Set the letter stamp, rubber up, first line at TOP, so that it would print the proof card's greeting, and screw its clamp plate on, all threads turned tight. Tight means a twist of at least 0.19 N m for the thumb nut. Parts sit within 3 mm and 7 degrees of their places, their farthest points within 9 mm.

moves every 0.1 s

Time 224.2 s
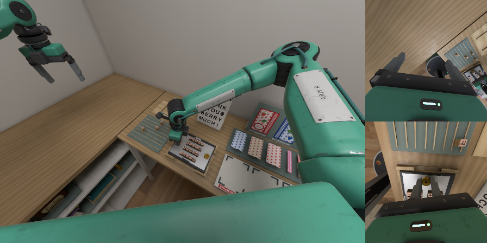C549 R496634332500600500538500593023e581540340 L381569366500600499599500512110e356530278

R501501500500556500500
R501501500501555500500
R501501500501555500500
R501501500501555501500
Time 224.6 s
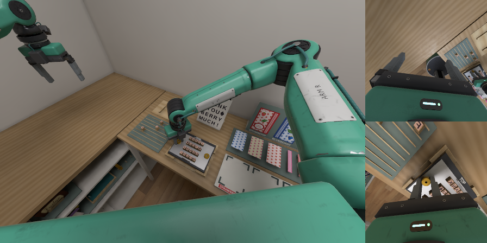C549 R496634332500600499594500535023e581539340 L381569366500600499599500512110e356530278

R501501499501555501500e498499500
R501501499500555500500
R501501499500555500500
R501501499500555501500
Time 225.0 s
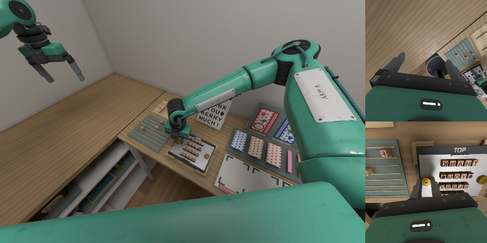C549 R496634332500600500589500454023e581539340 L381569366500600499599500512110e356530278

R501501499500555501500e498500500
R500501500500551501500
R500501500501532500500
R500501500501512500500
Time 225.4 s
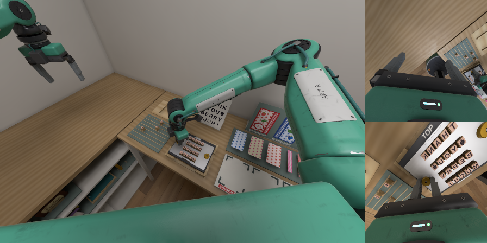C549 R496634332501600500540499408023e580539340 L381569366500600499599500512110e356530278

hold
hold
R501499499500500500500
hold
hold
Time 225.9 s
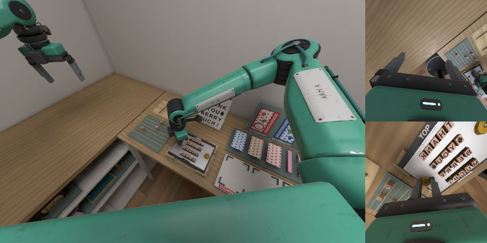C549 R497634331501600499537499407023e580539340 L381569366500600499599500512110e356530278

hold
R500500500500476501510
R500500500500452501509
R500500500500444500500e498500500
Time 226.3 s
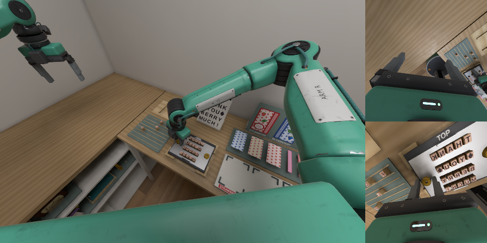C549 R496634332500600499574500433032e581540340 L381569366500600499599500512110e356530278

R501500499500445500500
R501499499501445500500
R501499499501444500500
R501499499500444500500e500501501
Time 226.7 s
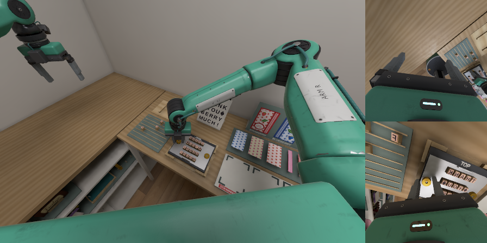C549 R496634332500600500600500500032e581539340 L381569366500600499599500512110e356529278

R501499499500445500500
R501500499500445500500
R501500498500444499500e499501500
R501499499500444499500
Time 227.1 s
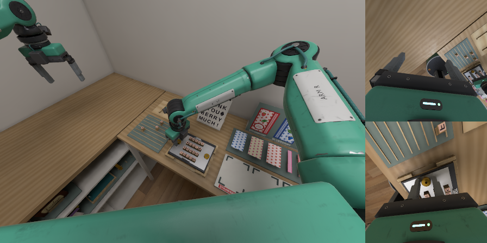C549 R496634331500600500559500581032e581540340 L381569366500600499599500512110e356529278

R501499499500445500500e500500500
R502499499500445500500
R502499499500444500500
R501499499500444500500e500501500
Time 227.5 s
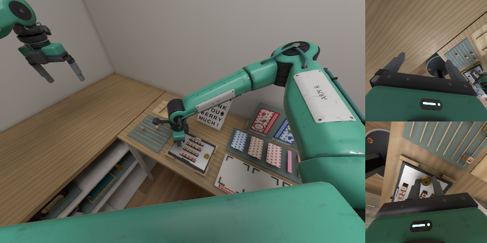C549 R496634331500600500480500598032e581540340 L381569366500600499599500512110e356530278

R501499500500445500500
R501499499500445499500
R501499499500444499500e498500500
R501500499500444500500
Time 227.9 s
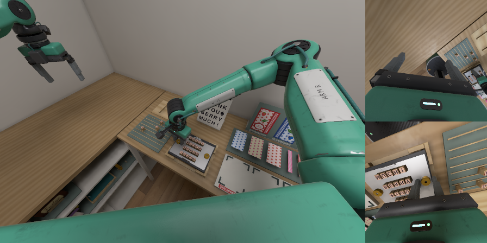C549 R496634331500600500420500560032e581539340 L381569366500600499599500512110e356530278

R501499499500445500500
R501499499500445500500e499500500
R501499499500444499500
R501499499500444499500
